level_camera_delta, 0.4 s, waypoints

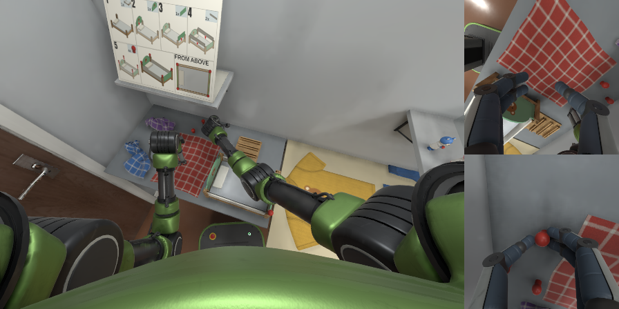R -95 819 582, 0 98 21, 1 21 -98, 19, tips 0 -20 146, 12 17 147, -12 17 146. L -232 673 352, 0 100 0, -27 0 96, 42, tips 0 30 145, 12 -29 147, -12 -29 147. Base. Camera 844, 0 88 47, 100 0 0

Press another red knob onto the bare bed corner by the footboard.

R500500500500500500481t500531484i500480490m500476490 L500500500500500500501t500500500i500500500m500500500
